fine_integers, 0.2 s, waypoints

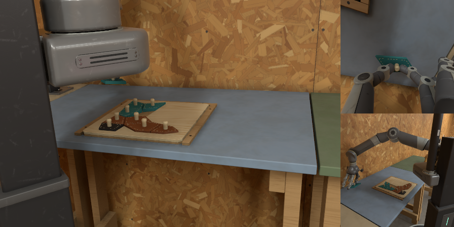R 377 655 78, -4 4 -100, -78 62 6, 10, tips 0 -19 175, 30 109 169, 0 15 177, -30 107 170. Base. Camera -173 -687 366, 49 81 -31, 85 -53 -5
37655,65502,7813,13609,-28064,-881,1016,0,-1883,17492,3034,10939,16933,0,1463,17686,-3034,10660,17021,0,0,0

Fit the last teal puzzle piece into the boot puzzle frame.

37023,61274,8882,10495,-29391,-860,0,0,-1324,17290,3034,10789,17047,0,643,17388,-3034,9853,17477,-2,0,0
